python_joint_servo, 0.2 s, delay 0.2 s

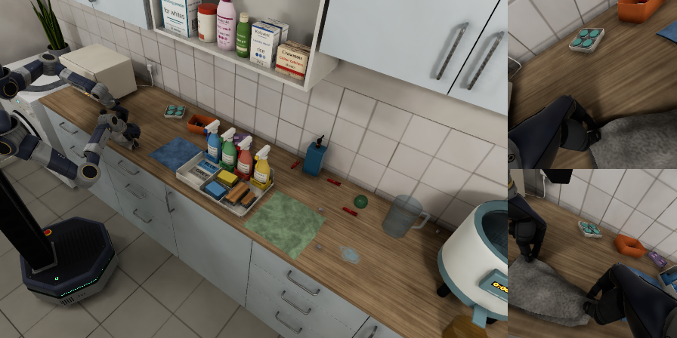R joints 27 54 -75 89 37 -65 44, 546 -7 64, -5 20 -98, 97 26 1, 0, tips 15 34 124, 16 52 125, 7 45 63, -10 42 56, -22 42 51. L joints 41 83 -107 86 64 -60 82, 542 173 30, -20 -26 -94, -88 -38 29, 0, tips 15 -37 125, 16 -53 126, 6 -45 63, -10 -43 56, -22 -42 51. Torso joints 636. Base. Camera 334 -1471 1197, 41 58 -70, 85 -52 7
right.servo_j([0.472, 0.934, -1.310, 1.547, 0.643, -1.136, 0.765])
right.gripper.move(0.000)
right.move_thumb(0.015, 0.034, 0.124)
right.move_index(0.016, 0.052, 0.125)
right.move_middle(0.007, 0.045, 0.063)
right.move_ring(-0.010, 0.042, 0.056)
right.move_little(-0.022, 0.042, 0.051)
left.servo_j([0.718, 1.442, -1.860, 1.500, 1.125, -1.048, 1.431])
left.gripper.move(0.000)
left.move_thumb(0.015, -0.037, 0.125)
left.move_index(0.016, -0.053, 0.126)
left.move_middle(0.006, -0.045, 0.063)
left.move_ring(-0.010, -0.043, 0.056)
left.move_little(-0.022, -0.042, 0.051)
torso.move(0.636)
base.move(0.000, 0.000, 0.000)

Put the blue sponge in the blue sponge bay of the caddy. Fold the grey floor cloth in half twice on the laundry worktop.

right.servo_j([0.448, 0.968, -1.278, 1.535, 0.672, -1.158, 0.759])
right.move_thumb(0.016, 0.046, 0.120)
right.move_index(0.019, 0.039, 0.120)
right.move_middle(0.007, 0.044, 0.063)
right.move_ring(-0.010, 0.043, 0.056)
right.move_little(-0.021, 0.041, 0.051)
left.move_thumb(0.016, -0.054, 0.119)
left.move_index(0.019, -0.037, 0.120)
left.move_ring(-0.010, -0.044, 0.056)
left.move_little(-0.021, -0.041, 0.052)
